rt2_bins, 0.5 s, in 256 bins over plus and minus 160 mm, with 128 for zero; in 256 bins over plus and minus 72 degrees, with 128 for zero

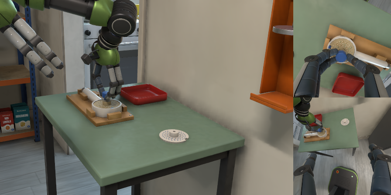R 404 -55 1105, 57 29 -77, 31 -94 -13, 126, tips 0 -75 146, 12 74 147, -12 74 147. L 571 218 923, 1 0 -100, -53 85 -1, 18, tips 0 17 145, 12 -18 146, -12 -17 146. Base. Camera 440 -747 1256, 24 91 -33, 97 -24 3

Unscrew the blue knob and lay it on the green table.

0 128 128 128 128 128 128 0 128 128 128 128 128 128 128 128 128 128 127 128 128 128 228 248 128 128 128 128 128 128 128 128 128 128 128 128
